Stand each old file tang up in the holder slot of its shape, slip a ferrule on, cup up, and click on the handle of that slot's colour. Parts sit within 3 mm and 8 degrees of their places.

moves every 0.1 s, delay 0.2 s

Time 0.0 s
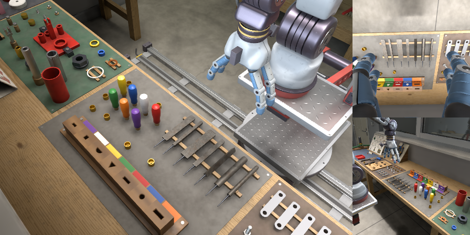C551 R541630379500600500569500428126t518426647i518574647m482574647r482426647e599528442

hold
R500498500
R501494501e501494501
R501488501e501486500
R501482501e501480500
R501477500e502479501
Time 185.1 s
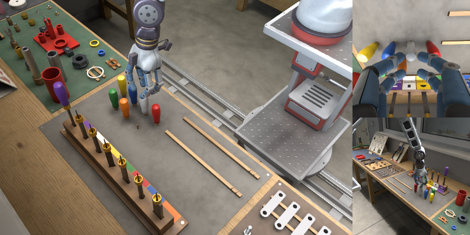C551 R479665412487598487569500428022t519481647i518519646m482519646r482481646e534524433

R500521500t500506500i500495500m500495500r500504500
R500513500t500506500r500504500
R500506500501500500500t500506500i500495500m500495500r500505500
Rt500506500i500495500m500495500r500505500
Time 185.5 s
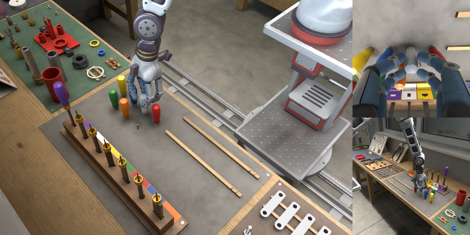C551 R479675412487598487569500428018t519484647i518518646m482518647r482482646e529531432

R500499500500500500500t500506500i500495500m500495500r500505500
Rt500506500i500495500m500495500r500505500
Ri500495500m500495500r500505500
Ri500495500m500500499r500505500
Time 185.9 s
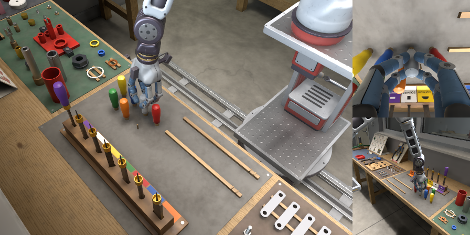C551 R478676412487598488569500428002t519492647i518511647m482511647r482489647e528532431

Ri500495500m500501500r500501500
Rt500510495i500488494m500487494r500512494
Rt500518490i500478487m500475487r500523487
Rt500520488i500474483m500472484r500526484
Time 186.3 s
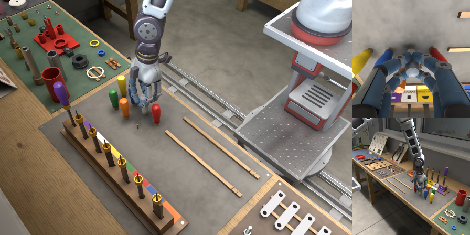C551 R478676412487598488569500428000t519494647i518508647m482511647r482492647e528532431

R500500500t499520489i500473484m500474485
Rt499519489
R500499500
R500496500
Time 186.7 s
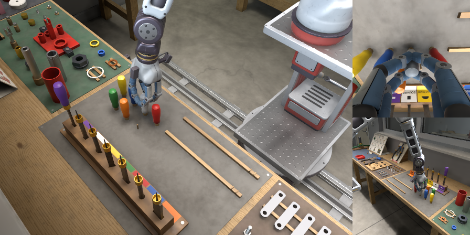C551 R479676412487598488569500428000t520497646i518507646m482505645r482495645e528532431

R499490499
R497477497i500473484r500525485
R493466495t499519489
R485458489t499521487i500470481m500472482r500528482
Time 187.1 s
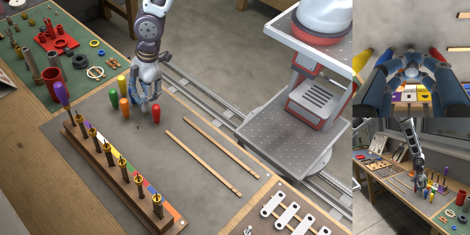C551 R479675412487598488569500428000t520497646i518507646m482505645r482495645e529531432

R479455483
R474454478
R470456476
R467460474
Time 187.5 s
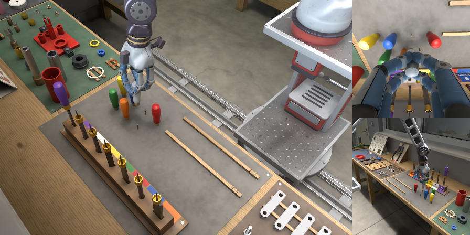C551 R473658407487598488569500428000t520497646i518507646m482505645r482495645e536522432

R466462472
R465465470
R464468469
R464475469
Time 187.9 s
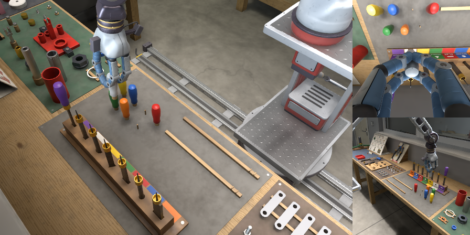C551 R459639396487598488569500428000t520497646i518507646m482505645r482495645e538522429

R466481470
R473490478
R483496485499500501500
R492499493
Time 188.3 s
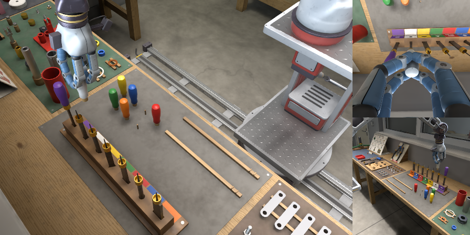C551 R444628383487599488569500428000t520497646i518507646m482505645r482495645e532530423

hold
hold
hold
R500503500500500499500
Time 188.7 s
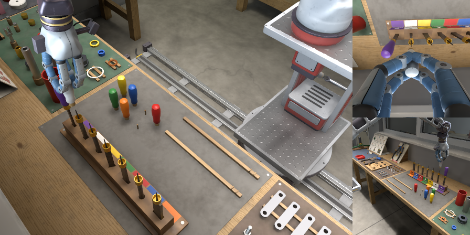C551 R440627379487598488569500428000t520497646i518507646m482505645r482495645e530535421

R500507500500500498500
R499512500501500497500
R499515500501500497500
R500520500
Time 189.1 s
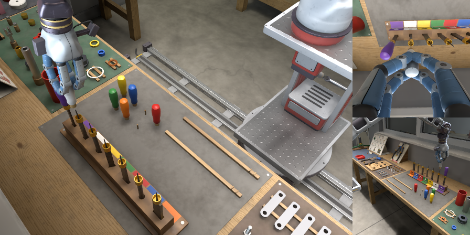C551 R440629379489599488569499428000t520497646i518507646m482505645r482495645e529536421

R501524500500500499500
R501529500501500498500
R501534500503500497500
R500537499505500497500
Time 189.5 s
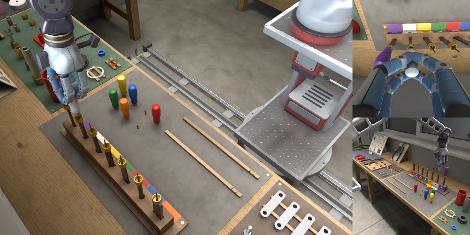C551 R440638379492599489569498428000t520497646i518507646m482505645r482495645e526541420

R500538499507500496500r500527483
R500535499506500496500
R500528500504500497500
R499520500
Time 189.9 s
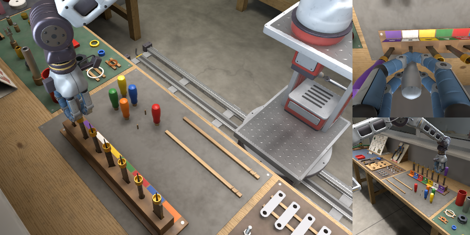C551 R440654379497600497569500428000t519497646i518507646m482505645r482495645e521553416

R500515500
R501512500
R501515500
R501517500501500499500
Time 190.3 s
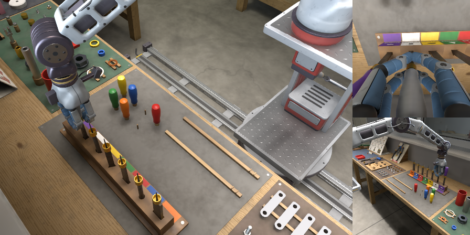C551 R440660379499600499569500428000t519497646i518507646m482505645r482495645e519560414

R502518501t500515492i500478488m500480489r500519489
Rt500508496i500488494m500490495r500510495
R503517501t500501499i500498499m500500499r500500499
R503511501499500500500t499500499i500499499
R503504501498500501500m500500499r500500499
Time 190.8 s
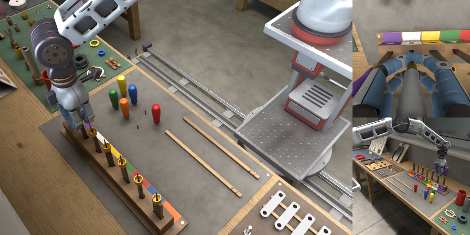C551 R439661379498600499569501428000t519497646i518507646m482505645r482494645e519561414

R503491502497500503500
R502477501496500505500t500502499m500498500
R501466501495500506500r500502500
R500467501494500505500
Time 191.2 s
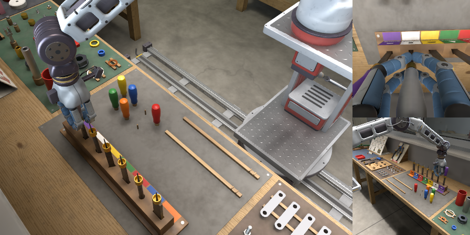C551 R440659379496600496569500428000t518495646i518508646m482507645r482493645e520557415

R500473501495500504500i500497499
R500480501497500503500m500498499
R500489500t500510495i500486493m500487493r500514493
Rt500518490i500475486m500476486r500524486
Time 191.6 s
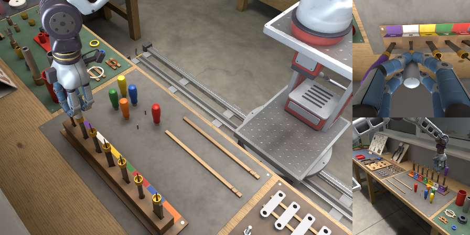C551 R440645379488599488569500428000t519495646i518508646m482507646r482493645e526542419

Rt500521488i500471482m500472483r500528483
Rm500472483
hold
R500501500t499520488i500471482
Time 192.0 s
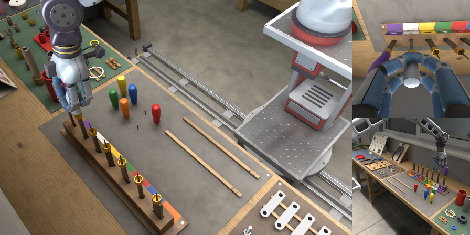C551 R440644379487598488569500428000t519497645i518507645m482505645r482495644e526541419

R500504499t499521488i500470482
R499507499
R499509499t500520489i500471483
R499507500t500512493i500480489m500482490r500518490
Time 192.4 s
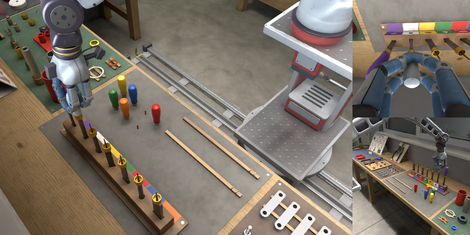C551 R440645379487598488569500428000t519497645i518507645m482505645r482495644e526542419

R500505500t500495498i500498497m500500498r500500498
Rt499484501i500511501m500513502r500487502
Rt499484501i500513501m500514502r500486502
Rt500488502m500512502r500487502
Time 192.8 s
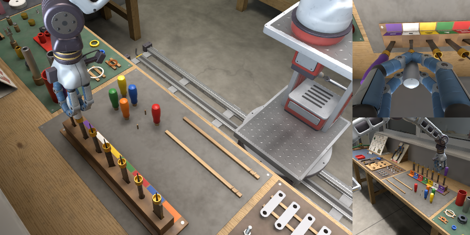C551 R440647379487598488569500428000t519494645i518507644m482506644r482493644e525544419

Ri500506501r500494501
Rt500499500
hold
hold
